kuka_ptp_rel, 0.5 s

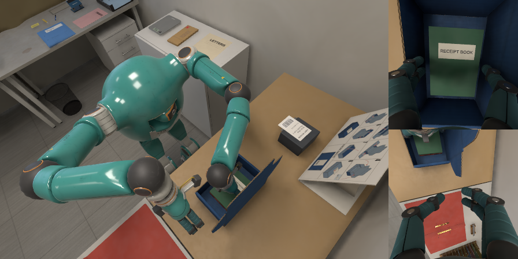R joints 147 71 -94 86 -70 88 -129, 584 -205 1086, 25 6 -97, 96 -10 25, 31, tips 0 -25 146, 12 23 147, -12 24 147. L joints 124 24 -85 64 -85 97 64, 560 -12 861, 0 24 -97, 100 -2 0, 111, tips 0 65 146, 12 -63 147, -12 -63 147. Torso joints 372. Base. Camera 727 -208 1678, -48 28 -83, 67 73 -14

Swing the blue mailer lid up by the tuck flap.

R: PTP_REL {A1 0.75, A2 -7.85, A3 1.17, A4 -6.13, A5 -0.62, A6 1.48, A7 0.33}
R: GRIP(31.3)
L: PTP_REL {A1 1.71, A2 14.34, A3 4.14, A4 18.07, A5 0.63, A6 -1.23, A7 -1.30}
L: GRIP(99.4)
L: SET_thumb({thumb_x 0.0, thumb_y -7.3, thumb_z 0.3})
L: SET_index({index_x 0.0, index_y 6.2, index_z 0.3})
L: SET_middle({middle_x 0.0, middle_y 6.8, middle_z 0.4})
